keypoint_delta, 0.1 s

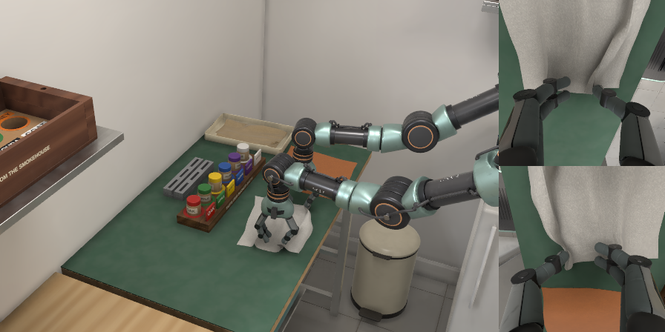R 170 1069 1480, -2 100 -3, -95 -1 31, 38, tips 0 -28 145, 12 27 146, -12 27 146. L 95 1068 1301, 1 100 5, 95 0 -31, 32, tips 0 24 145, 12 -25 146, -12 -25 146. Base. Camera 1106, 1 54 84, 100 -2 0

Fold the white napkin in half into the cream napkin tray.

R497499500497501503505501496t500500501i500500501m500501500 L499500500504499500493499499t500504501i500498501m500499501 B500500500
